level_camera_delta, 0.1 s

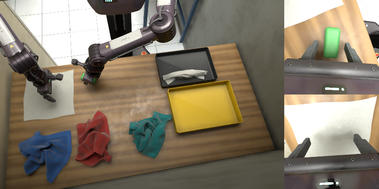R -423 941 350, 0 100 0, 15 0 -99, 110. L -256 970 435, -35 93 13, 34 0 94, 66. Base. Camera 1012, 3 94 33, 100 -3 0

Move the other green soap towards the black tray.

R500500500 L497513500500500500500
